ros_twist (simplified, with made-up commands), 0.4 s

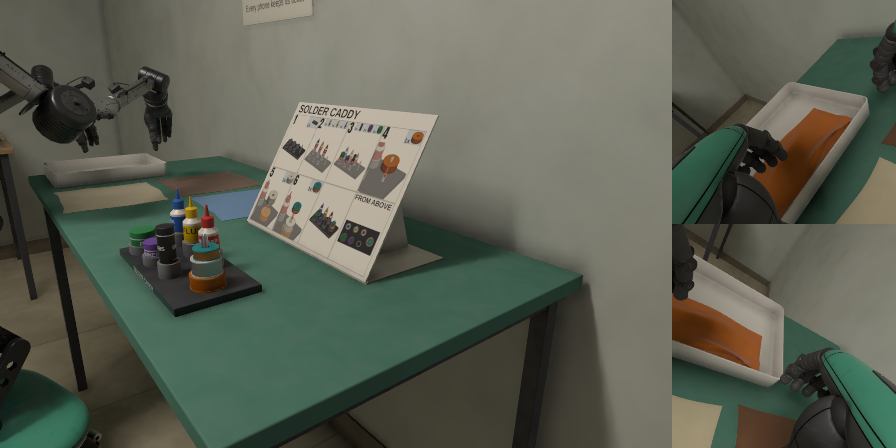R 566 -129 126, 5 7 -100, 61 78 9, 72, tips 15 3 124, 21 90 125, 4 90 125, -13 91 122, -27 91 109. L 432 -8 128, 18 -9 -98, -75 -66 -8, 72, tips 15 -4 125, 21 -90 126, 4 -91 125, -13 -91 122, -27 -91 109. Base. Camera -371 -1360 334, 81 51 -30, 53 -85 0

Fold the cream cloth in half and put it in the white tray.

right_twist: {linear: {x: 0.000, y: 0.000, z: 0.000}, angular: {x: 0.00, y: 0.00, z: 0.00}}
right_gripper: {position: 0.072}
right_thumb: {thumb_x: 0.000, thumb_y: 0.000, thumb_z: 0.000}
right_index: {index_x: 0.000, index_y: 0.000, index_z: 0.000}
right_middle: {middle_x: 0.000, middle_y: 0.000, middle_z: 0.000}
right_ring: {ring_x: 0.000, ring_y: 0.000, ring_z: 0.000}
right_little: {little_x: 0.000, little_y: 0.000, little_z: 0.000}
left_twist: {linear: {x: 0.000, y: 0.000, z: 0.000}, angular: {x: 0.00, y: 0.00, z: 0.00}}
left_gripper: {position: 0.072}
left_thumb: {thumb_x: 0.000, thumb_y: 0.000, thumb_z: 0.000}
left_index: {index_x: 0.000, index_y: 0.000, index_z: 0.000}
left_middle: {middle_x: 0.000, middle_y: 0.000, middle_z: 0.000}
left_ring: {ring_x: 0.000, ring_y: 0.000, ring_z: 0.000}
left_little: {little_x: 0.000, little_y: 0.000, little_z: 0.000}
cmd_vel: {linear: {x: -0.030, y: 0.026}, angular: {z: -0.521}}
